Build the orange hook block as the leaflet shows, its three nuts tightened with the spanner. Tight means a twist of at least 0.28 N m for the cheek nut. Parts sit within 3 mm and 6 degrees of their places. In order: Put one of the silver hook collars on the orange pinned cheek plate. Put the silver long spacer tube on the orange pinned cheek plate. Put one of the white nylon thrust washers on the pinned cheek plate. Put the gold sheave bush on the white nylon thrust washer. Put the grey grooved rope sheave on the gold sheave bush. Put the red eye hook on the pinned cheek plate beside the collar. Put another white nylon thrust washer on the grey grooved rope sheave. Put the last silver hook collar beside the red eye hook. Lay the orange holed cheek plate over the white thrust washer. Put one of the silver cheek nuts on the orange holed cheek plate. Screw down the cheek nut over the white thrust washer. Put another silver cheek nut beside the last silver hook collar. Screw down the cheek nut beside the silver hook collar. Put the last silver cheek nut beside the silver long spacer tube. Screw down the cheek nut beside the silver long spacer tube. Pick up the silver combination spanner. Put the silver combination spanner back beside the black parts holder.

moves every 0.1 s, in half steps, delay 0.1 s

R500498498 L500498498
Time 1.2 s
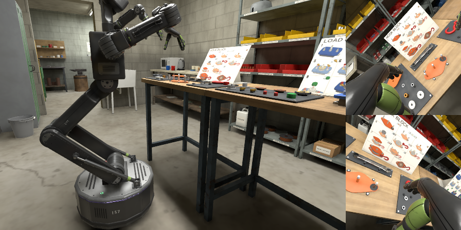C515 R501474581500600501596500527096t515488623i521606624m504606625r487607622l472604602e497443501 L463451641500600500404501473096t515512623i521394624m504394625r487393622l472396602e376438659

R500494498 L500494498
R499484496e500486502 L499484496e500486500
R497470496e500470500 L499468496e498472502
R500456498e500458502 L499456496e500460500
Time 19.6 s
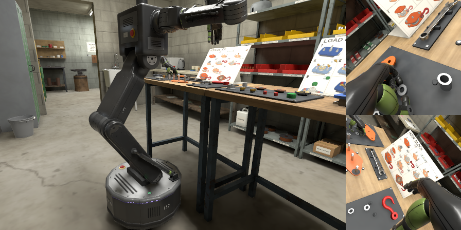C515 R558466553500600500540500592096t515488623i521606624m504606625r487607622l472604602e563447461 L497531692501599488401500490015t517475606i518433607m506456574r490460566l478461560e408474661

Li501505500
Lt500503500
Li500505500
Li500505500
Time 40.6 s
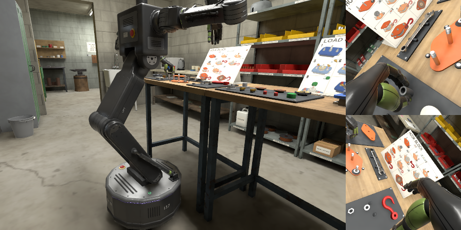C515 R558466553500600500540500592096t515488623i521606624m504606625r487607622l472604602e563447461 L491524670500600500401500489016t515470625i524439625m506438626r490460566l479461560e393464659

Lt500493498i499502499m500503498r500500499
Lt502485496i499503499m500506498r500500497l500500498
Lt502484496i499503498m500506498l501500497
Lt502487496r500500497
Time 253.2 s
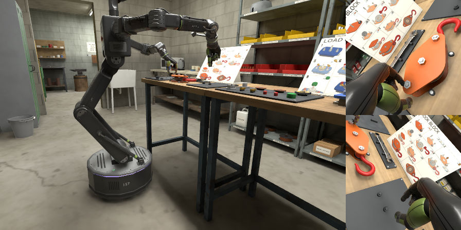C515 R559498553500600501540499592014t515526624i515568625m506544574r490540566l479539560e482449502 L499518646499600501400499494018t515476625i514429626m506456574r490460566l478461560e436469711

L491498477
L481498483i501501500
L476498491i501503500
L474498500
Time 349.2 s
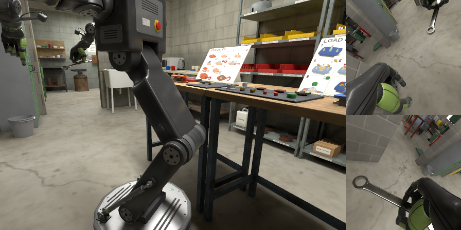C515 R360501543500600500403500524005t518533607i518562608m506546563r490543556l478542551e436503558 L342499456500600501562500422015t515474625i515433625m507456574r490459566l479461560e377451364

B512499475
B517499466
B521499458
B525499450
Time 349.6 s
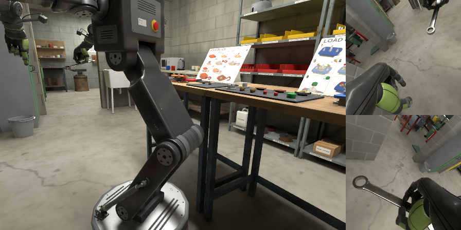C515 R361500552500600500405500531005t518533607i518562608m506546563r490543556l478542551e439503562 L338499467500600501557501418015t515474625i515433625m507456574r490459566l479461560e366451372

B527498443
B530497437
B533497432
B536497427
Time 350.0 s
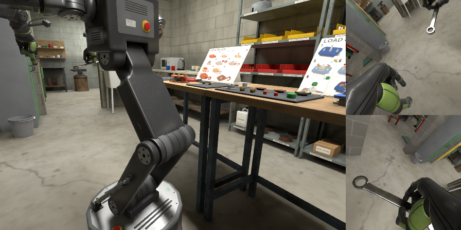C515 R366501574500600500411500546005t518533607i518562608m506546563r490543556l478542551e445503571 L329499494500600501542500409015t515474625i515433625m507456574r490459566l479461560e341451396

B538496423
B540496420
B540496418
B540496417
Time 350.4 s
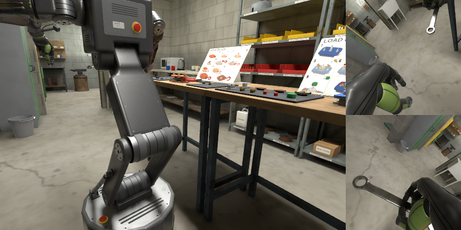C515 R379501602500600500424500565005t518533607i518562608m506546563r490543556l478542551e455503582 L325499532500600500521500402015t515474625i515433625m507456574r490459566l479461560e315451434

B540496417
B540496418
B539496420
B538497423
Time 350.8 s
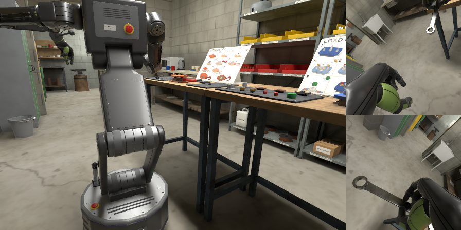C515 R401501628500600500442500582005t518533607i518562608m506546563r490543556l478542551e470503590 L331499574500600500496500400015t515474625i515433625m507456574r490459566l479461560e297451481

B536497427
B533497431
B530497438
B527498444
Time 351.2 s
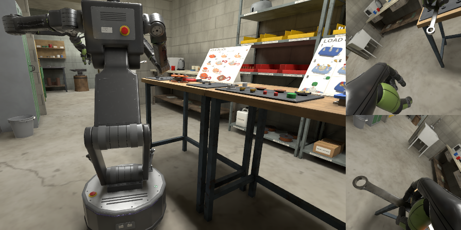C515 R425501647500600500462500592005t518533607i518562608m506546563r490543556l478542551e483503594 L345499609501600500474500403015t515474625i515433625m507456574r490459566l479461560e292451526

B524498451
B520499458
B517499467
B512500476
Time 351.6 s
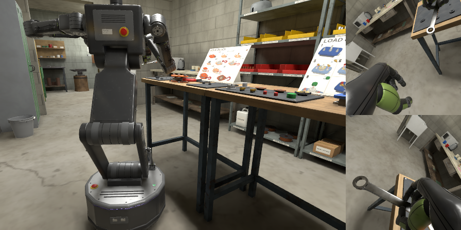C515 R443501656500600500476500597005t518533607i518562608m506546563r490543556l478542551e493503595 L359499631500600500460500408015t515474625i515433625m507456574r490459566l479461560e293451556

B508500484
B503500492
B502501495
B503505490
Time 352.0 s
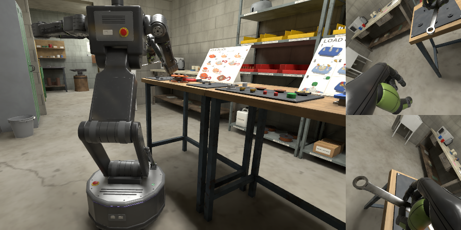C515 R450501658500600500481500598005t518533607i518562608m506546563r490543556l478542551e497503595 L364499638500600500455500411015t515474625i515433625m507456574r490459566l479461560e295451567

B505509480
B508512471
B511516462
B514519455
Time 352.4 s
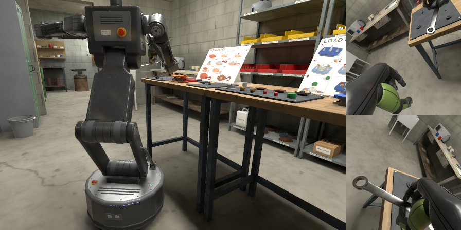C515 R454500658500600500486500599005t518533607i518562608m506546563r490543556l478542551e497503593 L367498643500600500451500413015t515474625i515433625m507456574r490459566l479461560e294451576

B516522447
B518524441
B519527434
B521529429
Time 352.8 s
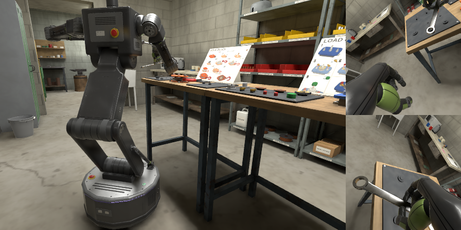C515 R464501660500600500502500600005t518533607i518562608m506546563r490543556l478542551e496503589 L376499657501600500438500422015t515474625i515433625m507456574r490459566l479461560e293451603

B523531425
B524532422
B525533419
B526533416
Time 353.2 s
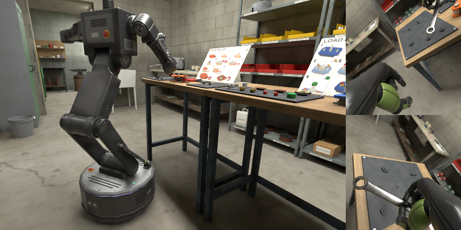C515 R478501658500600500524500597005t518533607i518562608m506546563r490543556l478542551e495503582 L392499675501600500422500437015t515474625i515433625m507456574r490459566l479461560e300451640

B526533416
B525533417
B525534418
B525533421
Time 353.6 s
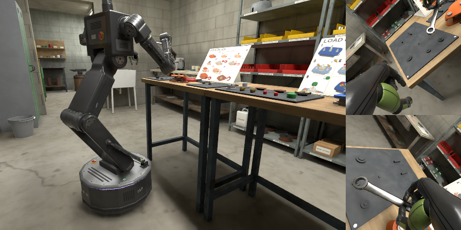C515 R495501653500600500547500588005t518533607i518562608m506546563r490543556l478542551e491503574 L415499691500600500409500459015t515474625i515433625m507456574r490459566l479461560e317451680

B523531425
B522529428
B520527433
B519525438
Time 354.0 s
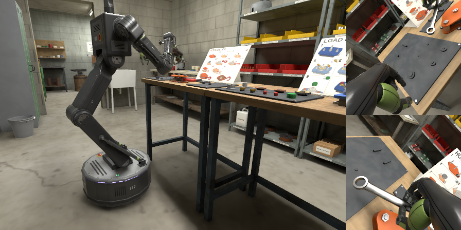C515 R507501645500600500566500575005t518533607i518562608m506546563r490543556l478542551e486503569 L438499700500600499402500480015t515474625i515433625m507456574r490459566l479461560e341451711

B516522445
B514519453
B511516461
B509513469
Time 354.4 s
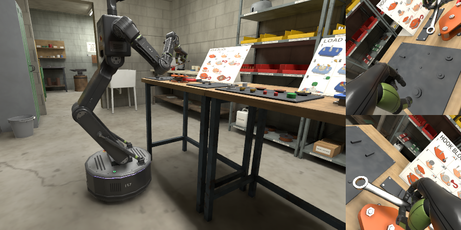C515 R516501637500600500578500563005t518533607i518562608m506546563r490543556l478542551e482503566 L457499703500600500400500497015t515474625i515433625m507456574r490459566l479461560e362451730

B506510478
B504506486
hold
hold
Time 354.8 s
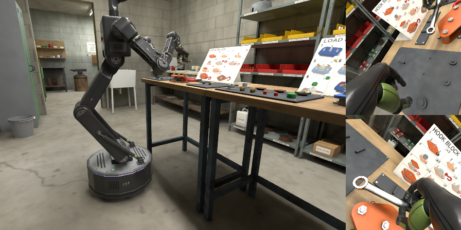C515 R519501633500600500582500557005t518533607i518562608m506546563r490543556l478542551e480503565 L465499703500600500400500504015t515474625i515433625m507456574r490459566l479461560e372451737

R501498496 B500500500
R510500499
R525502502504502501500
R545504503509504505500
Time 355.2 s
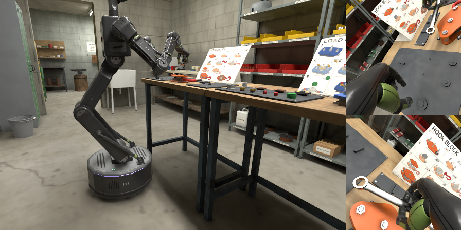C515 R520501633500600500582500557005t518533607i518562608m506546563r490543556l478542551e480503565 L465498703500600500400500504015t515474625i515433625m507456574r490459566l479461560e373451738

R563508503511504508500
R571510502514506510500
R571510502515506508500
R567516502517506508500
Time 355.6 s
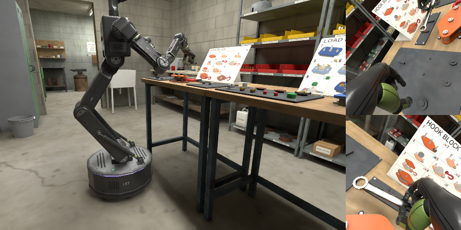C515 R532503634494600507584501555005t518533607i518562608m506546563r490543556l478542551e482501565 L465499703500600500400500504015t515474625i515433625m507456574r490459566l479461560e373451738

R561526501515506508500
R547542501511506504500
R531554502506504501500
R512558498
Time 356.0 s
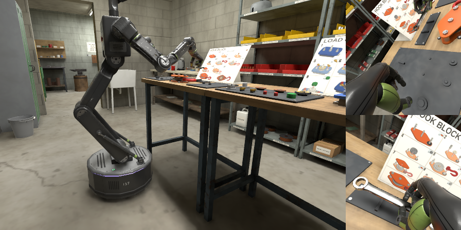C515 R545509636489598517586501551005t518534607i518562609m506546563r490543556l478542551e483500566 L465499703500600500400500504015t515474625i515433625m507456574r490459566l479461560e373451738

R502552498502500500500
R498540498
R498526498
R498510498
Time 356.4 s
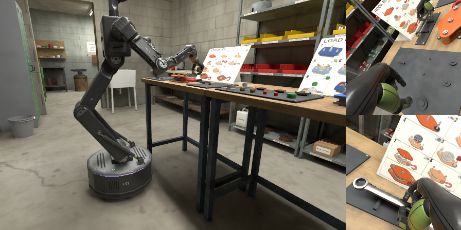C515 R547521636488597519586500551005t518534606i518563609m506546563r490543556l478542551e480504565 L465499703500600500400500504015t515474625i515433625m507456574r490459566l479461560e373451738

hold
R499498496
R499498496
hold
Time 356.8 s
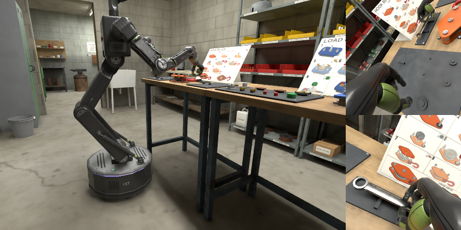C515 R547522636489598519586500551005t518534606i518563609m506546563r490543556l478542551e479504565 L465499703500600500400500504015t515474625i515433625m507456574r490459566l479461560e373451738

hold
R497496496
R497494496
hold
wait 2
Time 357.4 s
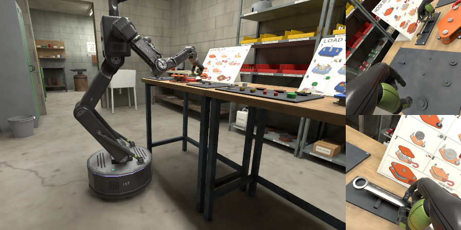C515 R547522636489598519586500551005t518534606i518563609m506546563r490543556l478542551e479504565 L465499703500600500400500504015t515474625i515433625m507456574r490459566l479461560e373451738

R499500496
R499504496
R500508498
R498508498
R498508498
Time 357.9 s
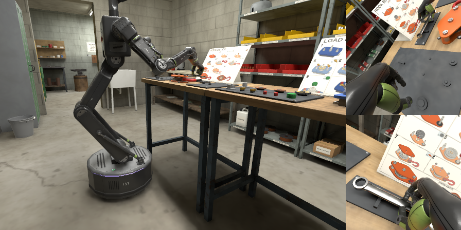C515 R547524636489598519586500550005t518534606i518563609m506546563r490543556l478542551e479505565 L465499703500600500400500504015t515474625i515433625m507456574r490459566l479461560e373451738

R498508498
R500508498
R499508496
R497508496
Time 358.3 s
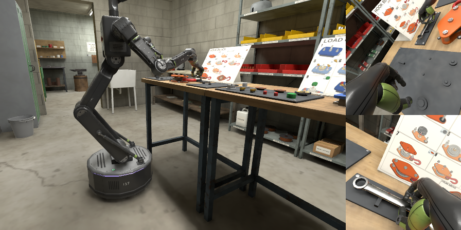C515 R547526636489598519586500551005t518534606i518563609m506546563r490543556l478542551e478505565 L465499703500600500400500504015t515474625i515433625m507456574r490459566l479461560e373451738

R497508496i502491496
R500508498
R500496498
hold
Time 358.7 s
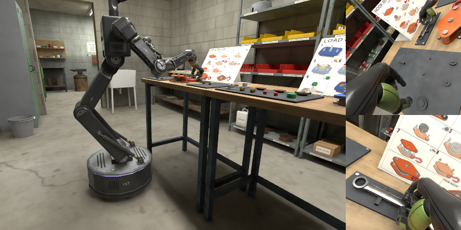C515 R547528636489597519586500551006t518534606i518563609m506546563r490543556l478542551e478506564 L465499703500600500400500504015t515474625i515433625m507456574r490459566l479461560e373451738

hold
hold
hold
hold
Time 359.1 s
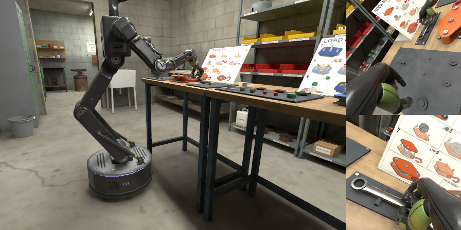C515 R547528636489598519586500551005t518534606i518563609m506546563r490543556l478542551e478506565 L465499703500600500400500504015t515474625i515433625m507456574r490459566l479461560e373451738

hold
R500500498t501508496i500493497
Rt500503499i500497499
Rt500499500i500501500
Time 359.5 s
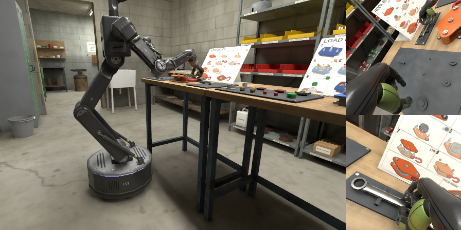C515 R547528636489598519586500551005t518534606i518563609m506546563r490543556l478542551e478506565 L465499703500600500400500504015t515474625i515433625m507456574r490459566l479461560e373451738

Rt500496502i500503500
Rt500494501i500505499
Rt499489501i499511499m500499505r500499502l501498502
Ri499508499m500499506r500498506l501497503
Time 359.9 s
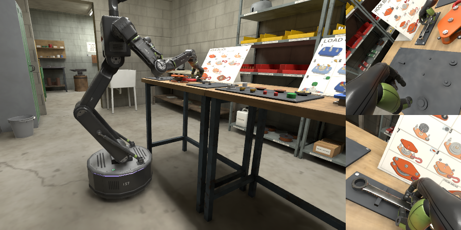C515 R547528636489598519586500551010t517530607i518566609m506546563r490543556l478542551e478506565 L465499703500600500400500504015t515474625i515433625m507456574r490459566l479461560e373451738

Ri499504499m500500506r500499504l500499504
Rt500498499m500500506r500499503l500499503
Rm500499505r500500502
R497496496m500499504l500500502
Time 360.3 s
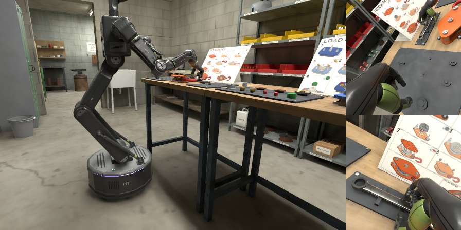C515 R547528636489598519586500551022t517522607i517573608m506545570r490541561l478540555e478506565 L465499703500600500400500504015t515474625i515433625m507456574r490459566l479461560e373451738

R497484496r500500502
R500472498498500498500m500500501r500500502l501500502
R500466500491498493500m500500501r500500502l501500502
R496466503484498490500r500500502
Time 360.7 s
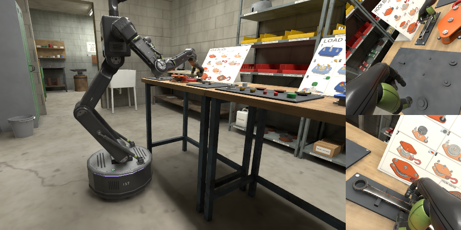C515 R547525636489598519586500550021t517522606i517573607m506544573r490541563l478539557e478505565 L465499703500600500400500504015t515474625i515433625m507456574r490459566l479461560e373451738

R495466505480498489500l500500502
R495470505480496489500r500499501
R497472505484496490500r500499501
R496478503489498492500e514484502
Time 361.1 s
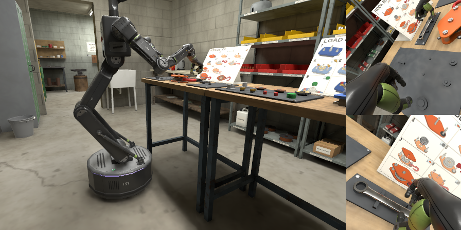C515 R546519637497600505585500552021t517522606i517573607m506544574r490541565l479539559e481502567 L465499703500600500400500504015t515474625i515433625m507456574r490459566l479461560e373451738

R496486501e512488496
hold
hold
hold
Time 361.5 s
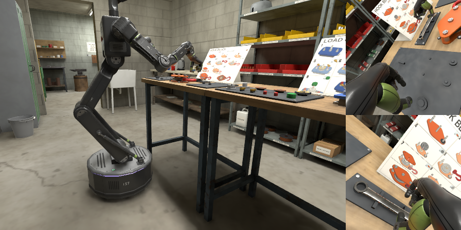C515 R546516637501600500585500553021t517522606i517573607m506544574r490540566l479539560e484500567 L465499703500600500400500504015t515474625i515433625m507456574r490459566l479461560e373451738

hold
Re515484482
Re531468463
R499498496e536458458
R498498498e535454461
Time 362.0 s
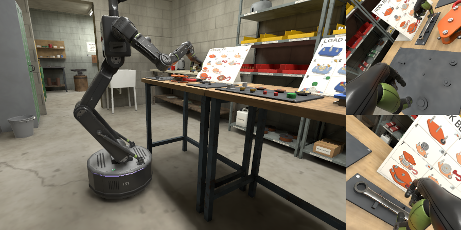C515 R546516637501600500585499553021t517522606i517573607m506544574r490540566l479539560e487496563 L465499703500600500400500504015t515474625i515433625m507456574r490459566l479461560e373451738

Re531452465
R498498498e530450469
R498498498502498502500e528448474
R498498498e527444476
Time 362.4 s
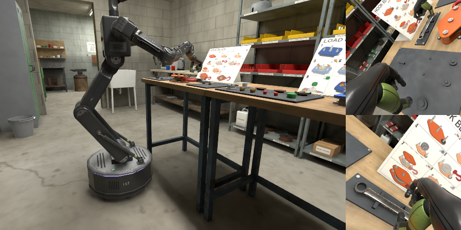C515 R546516637501600500585499553021t517522606i517573607m506544574r490540566l479539560e494486556 L465499703500600500400500504015t515474625i515433625m507456574r490459566l479461560e373451738

Re524444482
Re522442487
R498498498e521440491
Re517442493
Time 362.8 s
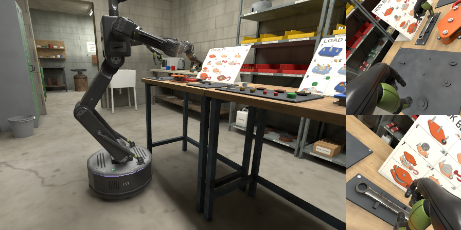C515 R546516637501600500585499553021t517522606i517573607m506544574r490540566l479539560e499474551 L465499703500600500400500504015t515474625i515433625m507456574r490459566l479461560e373451738

R498498498e514446496
Re512444500
Re511440504
R498498498e509444509
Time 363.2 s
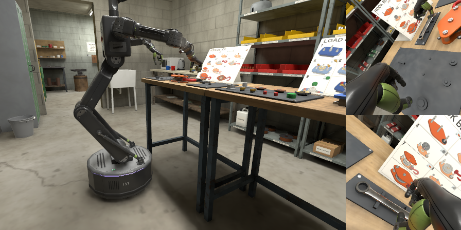C515 R546516637501600500585499553021t517522606i517573607m506544574r490540566l479539560e502462550 L465499703500600500400500504015t515474625i515433625m507456574r490459566l479461560e373451738

Re505468507
hold
hold
hold
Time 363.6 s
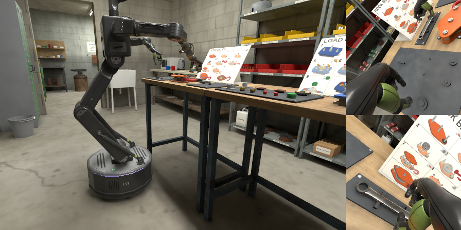C515 R546516637501600500585499553021t517522606i517573607m506544574r490540566l479539560e503454550 L465499703500600500400500504015t515474625i515433625m507456574r490459566l479461560e373451738

R499498496
Rt500498503i500502504m500500502
Rt501492512i500511514m499503518
R498498498t500480517i503523517m499519539
Rt500471513i507528511m500551546
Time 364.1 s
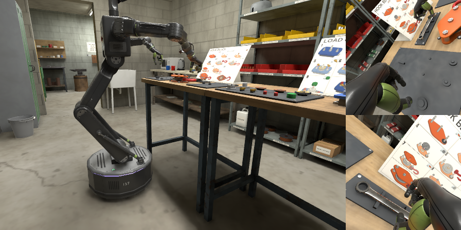C515 R546516637501600500585499553026t517519610i516577613m506543579r490540566l479539560e503454550 L465499703500600500400500504015t515474625i515433625m507456574r490459566l479461560e373451738

Rt499475505i507520503m501554533
Rt499485500i504507500m501540513
Rt498494500i502502500m501521501
hold
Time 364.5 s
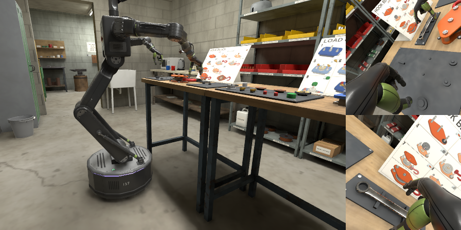C515 R546516637501600500585499553096t517490623i523605624m506597626r490540566l479539560e503454550 L465499703500600500400500504015t515474625i515433625m507456574r490459566l479461560e373451738

hold
hold
Rt500505501i500493501m500494499
Rt500511501i500489501m500488500
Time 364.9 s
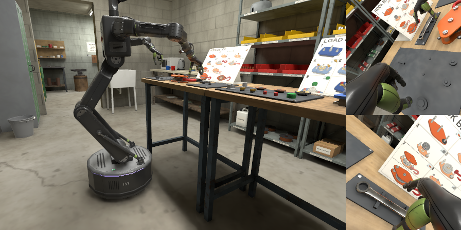C515 R546516637501600500585499553096t515488623i524605624m506606626r490540566l479539560e503454550 L465499703500600500400500504015t515474625i515433625m507456574r490459566l479461560e373451738

Rt500515501i500487500m500488500
Rt500513500i500489500m500488500
Rt500512500i500489500m500488500
Rt500513500i500487500m500488500
